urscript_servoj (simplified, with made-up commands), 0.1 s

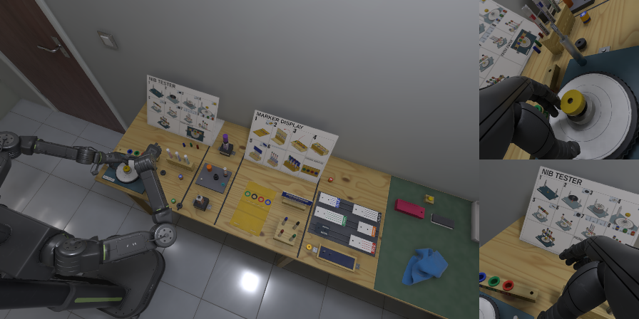R joints 46 45 -38 107 -124 69 -127, 572 -156 220, 0 47 -88, 100 -1 0, 81, tips 13 -10 103, 18 89 104, 3 90 105, -11 90 102, -24 88 86. L joints 82 31 -111 100 49 -37 48, 513 25 64, -1 0 -100, -73 69 0, 43, tips 12 -12 105, 19 -70 106, 5 -66 106, -8 -34 55, -18 -33 50. Torso joints 750. Base. Camera 165 -775 1382, 41 16 -90, 36 -93 0
right: servoj([0.8091, 0.7865, -0.6686, 1.8632, -2.1606, 1.2005, -2.2180])
right: rq_move(0)
right: set_thumb([0.013, -0.010, 0.103])
right: set_index([0.018, 0.089, 0.104])
right: set_middle([0.003, 0.090, 0.105])
right: set_ring([-0.011, 0.090, 0.102])
right: set_little([-0.024, 0.088, 0.086])
left: servoj([1.4358, 0.5433, -1.9383, 1.7508, 0.8537, -0.6521, 0.8455])
left: rq_move(118)
left: set_thumb([0.012, -0.012, 0.105])
left: set_index([0.019, -0.070, 0.106])
left: set_middle([0.005, -0.066, 0.106])
left: set_ring([-0.008, -0.034, 0.055])
left: set_little([-0.018, -0.033, 0.050])
set_torso([0.750])
set_base([0.000, 0.000, 0.0000])

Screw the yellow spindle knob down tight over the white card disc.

right: servoj([0.8087, 0.7875, -0.6680, 1.8665, -2.1609, 1.2014, -2.2160])
left: servoj([1.4270, 0.5173, -1.9265, 1.7380, 0.8479, -0.6686, 0.8567])
left: rq_move(113)
left: set_thumb([0.012, -0.011, 0.104])
left: set_index([0.020, -0.073, 0.105])
left: set_middle([0.005, -0.066, 0.105])
set_base([0.000, 0.000, -0.0003])
